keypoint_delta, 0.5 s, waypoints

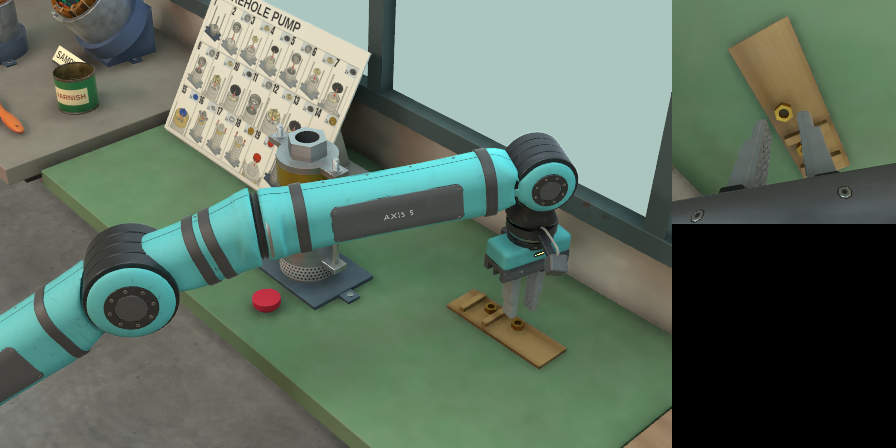R 265 930 1142, 0 100 1, -89 0 -46, 26. Camera 1779, 0 57 82, 100 0 0

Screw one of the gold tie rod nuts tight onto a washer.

R501528501498501498499501497
